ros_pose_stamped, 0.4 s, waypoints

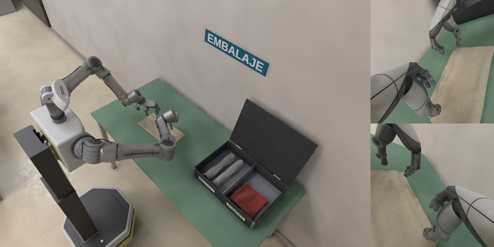R 735 -96 95, 1 -3 -100, 81 59 -1, 53, tips 13 15 134, 25 84 135, 6 85 135, -11 85 132. L 688 82 100, 2 3 -100, -88 48 0, 52, tips 13 -16 134, 25 -84 136, 6 -84 135, -11 -85 131. Base. Camera -143 -1110 1603, 47 47 -75, 72 -69 2
right_pose: {position: {x: 0.7350, y: -0.0964, z: 0.0948}, orientation: {x: 0.453, y: 0.892, z: -0.009, w: 0.012}}
right_gripper: {position: 0.0528}
right_thumb: {thumb_x: 0.0128, thumb_y: 0.0155, thumb_z: 0.1340}
right_index: {index_x: 0.0248, index_y: 0.0843, index_z: 0.1355}
right_middle: {middle_x: 0.0063, middle_y: 0.0846, middle_z: 0.1355}
right_ring: {ring_x: -0.0114, ring_y: 0.0851, ring_z: 0.1316}
left_pose: {position: {x: 0.6875, y: 0.0817, z: 0.0996}, orientation: {x: -0.509, y: 0.861, z: 0.009, w: 0.017}}
left_gripper: {position: 0.0516}
left_thumb: {thumb_x: 0.0130, thumb_y: -0.0164, thumb_z: 0.1339}
left_index: {index_x: 0.0246, index_y: -0.0843, index_z: 0.1357}
left_middle: {middle_x: 0.0063, middle_y: -0.0841, middle_z: 0.1353}
left_ring: {ring_x: -0.0112, ring_y: -0.0847, ring_z: 0.1313}
base: {forward: 0.0000, left: 0.0000, turn_left: 0.000}

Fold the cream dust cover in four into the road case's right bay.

right_pose: {position: {x: 0.7502, y: -0.0793, z: 0.1054}, orientation: {x: 0.290, y: 0.957, z: -0.002, w: 0.009}}
right_gripper: {position: 0.0503}
right_thumb: {thumb_x: 0.0132, thumb_y: 0.0172, thumb_z: 0.1341}
right_index: {index_x: 0.0248, index_y: 0.0837, index_z: 0.1355}
right_middle: {middle_x: 0.0063, middle_y: 0.0843, middle_z: 0.1355}
right_ring: {ring_x: -0.0114, ring_y: 0.0846, ring_z: 0.1316}
left_pose: {position: {x: 0.6689, y: 0.0606, z: 0.1067}, orientation: {x: -0.376, y: 0.927, z: 0.006, w: 0.017}}
left_gripper: {position: 0.0490}
left_thumb: {thumb_x: 0.0131, thumb_y: -0.0184, thumb_z: 0.1339}
left_index: {index_x: 0.0246, index_y: -0.0839, index_z: 0.1357}
left_middle: {middle_x: 0.0063, middle_y: -0.0836, middle_z: 0.1353}
left_ring: {ring_x: -0.0112, ring_y: -0.0841, ring_z: 0.1313}
